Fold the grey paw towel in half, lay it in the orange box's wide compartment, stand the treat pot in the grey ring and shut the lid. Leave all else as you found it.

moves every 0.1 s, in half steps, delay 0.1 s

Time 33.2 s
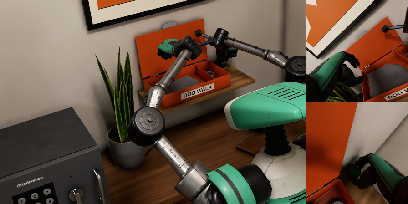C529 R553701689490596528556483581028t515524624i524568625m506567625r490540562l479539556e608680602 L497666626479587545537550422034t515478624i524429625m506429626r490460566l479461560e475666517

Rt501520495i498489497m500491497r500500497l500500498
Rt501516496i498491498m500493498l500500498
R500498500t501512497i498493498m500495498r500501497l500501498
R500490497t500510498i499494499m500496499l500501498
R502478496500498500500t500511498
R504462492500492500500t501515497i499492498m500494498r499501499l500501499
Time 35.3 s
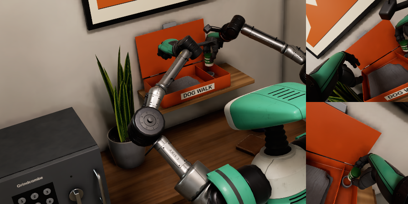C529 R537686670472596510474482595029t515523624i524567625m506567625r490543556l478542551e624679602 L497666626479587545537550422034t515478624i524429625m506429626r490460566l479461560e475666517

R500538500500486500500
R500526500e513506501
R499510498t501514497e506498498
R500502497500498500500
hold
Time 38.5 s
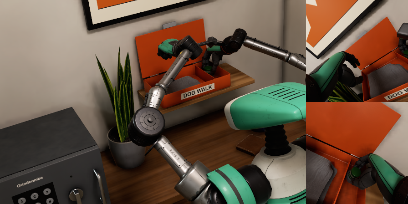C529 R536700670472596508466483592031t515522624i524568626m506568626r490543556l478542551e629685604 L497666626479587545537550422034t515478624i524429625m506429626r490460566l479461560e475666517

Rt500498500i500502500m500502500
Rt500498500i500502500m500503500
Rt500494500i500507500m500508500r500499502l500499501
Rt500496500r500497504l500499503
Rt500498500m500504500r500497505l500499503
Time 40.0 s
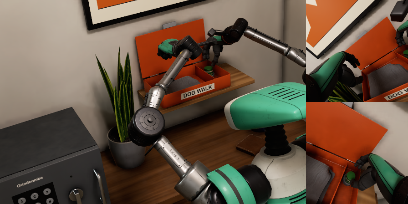C529 R538688669473596508465483592045t515517624i523576626m506577626r490540566l479540559e627682603 L497666626479587545537550422034t515478624i524429625m506429626r490460566l479461560e475666517

R573436482503498488500e529476482 L506488515508500504500
R582440473502498486500e536476479 L509480530515500507500
R580444457504498485500e542478477 L512472548523500511500
R572450443502498486500e544484476 L516466563529500513500
R566454430502498486500e546488474 L516462570533500515500
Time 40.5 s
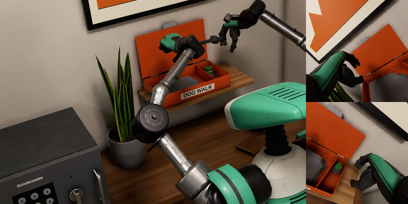C529 R558672662483598511462484591045t515517624i523576626m506576626r490540566l479539559e634676598 L499661634474579555534561428034t515478624i524429625m506429626r490460566l479461560e478666520

R560458422503498488500e544490476 L517460572535500514500
R556460420502498489500e540490476 L517458572536500516500
R547466429500498490500e529490479 L516460570535500514500
R534474448500498493500 L513466569532500514500
R522486469501498494500 L508474566528500512500
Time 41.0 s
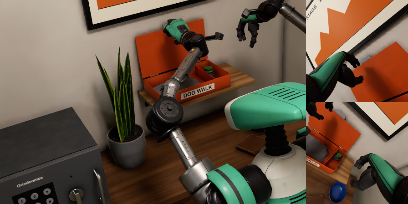C529 R572662644492599513459485590045t515517624i523576626m506576626r490540566l479539559e645673592 L502649653464556575524583449034t515478624i524429625m506429626r490460566l479461560e488667530

R509494486 L500484562521500509500
R502498496499500498500 L495492555515500507500
L494498546511500505500
L493502537508500504500e532532531
L494502526e525530524
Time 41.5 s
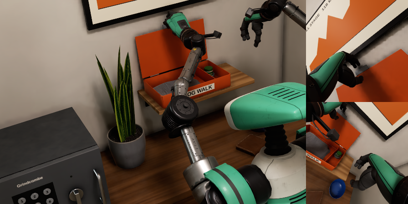C529 R575661641494599513458486590045t515517624i523576626m506576626r490540566l479539559e647673591 L502646668461542582518591462034t515478624i524429625m506429626r490460566l479461560e500674541

L495500516503500500500
hold
R499498498
hold
hold
hold
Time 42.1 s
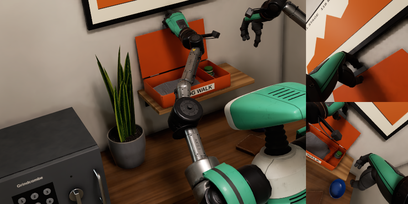C529 R574661641494599513458486590045t515517624i523576626m506576626r490540566l479539559e647673591 L501646671461541583517591463034t515478624i524429625m506429626r490460566l479461560e504678544

L500504500
L500508503
L498512504
L500512503
L500508500
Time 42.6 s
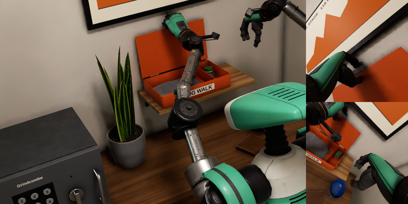C529 R574661641494599513458486590045t515517624i523576626m506576626r490540566l479539559e647673591 L501648672461541583517591463034t515478624i524429625m506429626r490460566l479461560e504678545

L502506496
L507504485
L515502472
L520500459e452496478
L523502449i500503500m500503499e448500479
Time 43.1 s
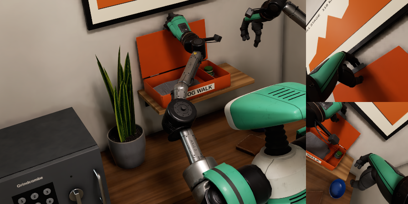C529 R574661641494599513458486590045t515517624i523576626m506576626r490540566l479539559e647673591 L503649668461540583517592464036t515478624i524427626m506426626r490460566l479461560e499678543

L526508444e450496475
L526512444i500504500m500504499e456490470
L525516445i499504499m500504499
L524518451
L521516458m500504499
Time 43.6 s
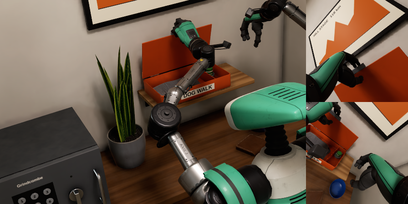C529 R575661641494599513458486590045t515517624i523576626m506576626r490540566l479539559e647673591 L509651653461540583517592464035t515478624i524428626m506428625r490460566l479461560e487676536

L517514463
L516508464i500502500
L514502465e487488482
L516510464i500499500m500499500e488490484
L517522463m500498500e485498486
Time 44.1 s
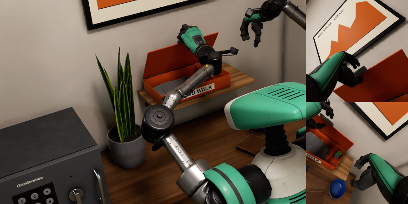C529 R574661641494599513458486590045t515517624i523576626m506576626r490540566l479539559e647673591 L514653644461540583517591464032t515478624i523431625m506431625r490460566l479461560e482675532

L517540463i500498500m500498501e480508490
L516546464500500500500e481508491
L516556464e483510493
L516560464
L515562469
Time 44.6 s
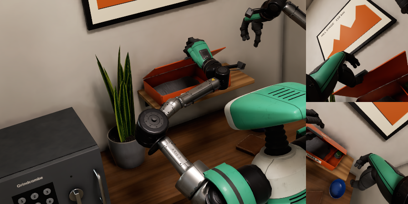C529 R574661641494599513458486590045t515517624i523576626m506576626r490540566l479539559e647673591 L519665634461540583517592464034t515478624i523429625m506429626r490460566l479461560e478676529

L512564476
L509562481e494516505
L507556485e495512504
L505548489
L503540493t500499500
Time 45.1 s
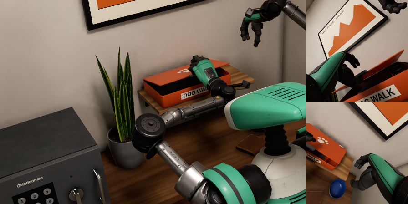C529 R574661641494599513458486590045t515517624i523576626m506576626r490540566l479539559e647673591 L521680629461540583517592464034t515478624i523429625m506429626r490460566l479461560e475681530

L500532497
L502524499
L502516499
L502512499
L500510500
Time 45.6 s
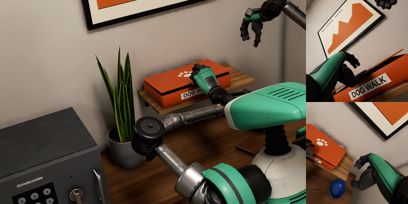C529 R574661641494599513458486590045t515517624i523576626m506576626r490540566l479539559e647673591 L521687628461540583517591463034t515478624i523429625m506429626r490460566l479461560e474684531

L500508500
L500506500
L502506499
L502506499t500499500
L500504500e503496500
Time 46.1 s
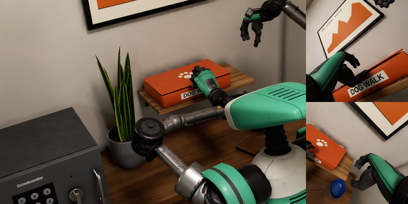C529 R574661641494599513458486590045t515517624i523576626m506576626r490540566l479539559e647673591 L522690628461541583517591463034t515478624i523429625m506429626r490460566l479461560e474685532

L499504498e500494497
L499504498
L500508500
L500502500
L500504500
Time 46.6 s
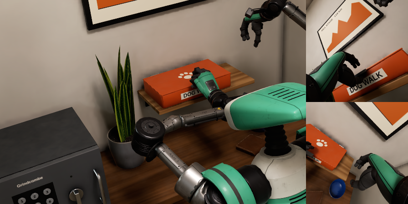C529 R574661641494599513458486590045t515517624i523576626m506576626r490540566l479539559e647673591 L521691628461541583517591463033t515477625i523429625m506429626r490460566l479461560e474685532

hold
hold
hold
L504500492t500506500i500495501m500494500
L509500481t500511500i500489501m500489500
L513496466497500500500t500516500i500485500m500484500
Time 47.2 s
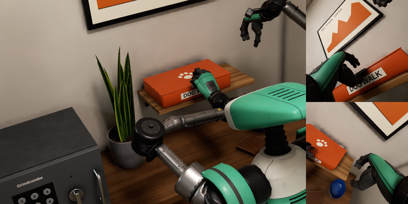C529 R574661641494599513458486590045t515517624i523576626m506576626r490540566l479539559e647673591 L522692627461541583517591463039t515480625i523426626m506426626r490460566l479461560e474685532

L513492456493500497500t500513500i500487500m500487500
L508482453488500494500e492482481
L499474454480500490500i500497500e487476472
L491464457472500488500
L487462458468500486500t500501500
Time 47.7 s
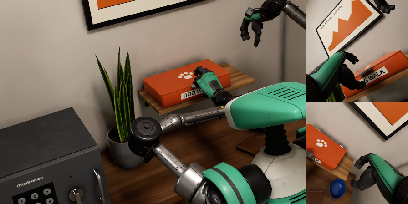C529 R574661641494599513458486590045t515517624i523576626m506576626r490540566l479539559e647673591 L524688616464551578522586454069t515495625i523411626m507411626r490460566l479461560e472682528

L485456462467500485500
L487460465469500485500
L490470473477500489500
L494480482485500493500
L496490491
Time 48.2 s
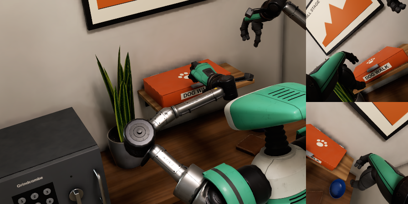C529 R574661641494599513458486590045t515517624i523576626m506576626r490540566l479539559e647673591 L521680607471572563531569434070t515496625i523411626m507411626r490460566l479461560e469678521

L499496498497500500500
L500500500
hold
hold
hold
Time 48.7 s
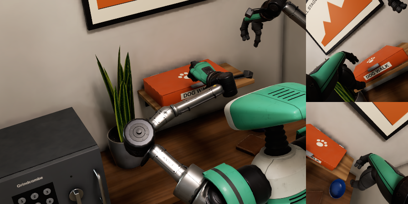C529 R574661641494599513458486590045t515517624i523576626m506576626r490540566l479539559e647673591 L521679606472574561531567433070t515496625i523411626m507411626r490460566l479461560e468678520

hold
hold
hold
hold
hold
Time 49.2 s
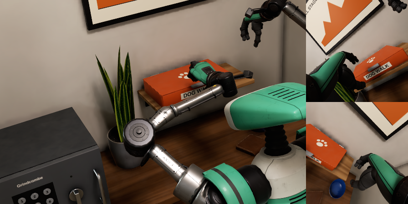C529 R574661641494599513458486590045t515517624i523576626m506576626r490540566l479539559e647673591 L521679606472574561531567433070t515496625i523411626m507411626r490460566l479461560e468678520

done
